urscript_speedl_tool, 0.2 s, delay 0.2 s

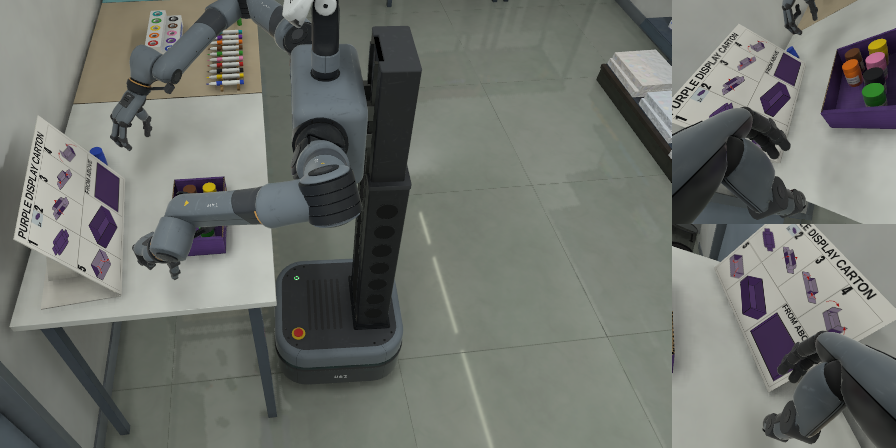R -544 1052 1210, 1 100 0, -67 1 -75, 51, tips 16 13 123, 27 81 125, 6 81 124, -13 40 66. L -373 1038 757, -1 100 1, 77 1 -63, 52, tips 16 -12 124, 27 -81 125, 6 -81 124, -13 -40 66. Base. Camera 1989, 1 76 65, 100 -2 0

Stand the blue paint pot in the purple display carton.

speedl(in_tool([-0.203, 0.104, 0.026, 0.02, 0.02, -0.23]), a=5) # right
rq_move(119) # right
set_thumb([0.000, 0.000, 0.000]) # right
set_index([0.000, 0.000, 0.000]) # right
set_middle([0.000, 0.000, 0.000]) # right
set_ring([0.000, 0.000, 0.000]) # right
speedl(in_tool([0.000, 0.000, 0.000, 0.00, 0.00, 0.00]), a=5) # left
rq_move(117) # left
set_thumb([0.000, 0.000, 0.000]) # left
set_index([0.000, 0.000, 0.000]) # left
set_middle([0.000, 0.000, 0.000]) # left
set_ring([0.000, 0.000, 0.000]) # left
set_base([0.000, 0.000, 0.00])
